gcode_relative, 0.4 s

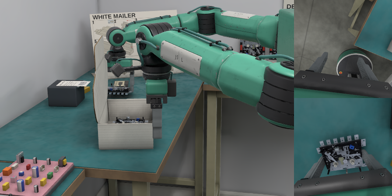R 676 -508 30, -1 -1 -100, 99 -17 -1, 95. L 536 278 142, 0 0 -100, -1 -100 0, 80. Base. Camera 549 1372 524, 1 -96 -27, -100 0 -2

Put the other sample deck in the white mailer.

T1 G91 G1 X-25.3 Y77.2 Z40.4 A0.0 B-0.6 C1.5 S85.4
T2 G91 G1 X-0.3 Y0.2 Z0.1
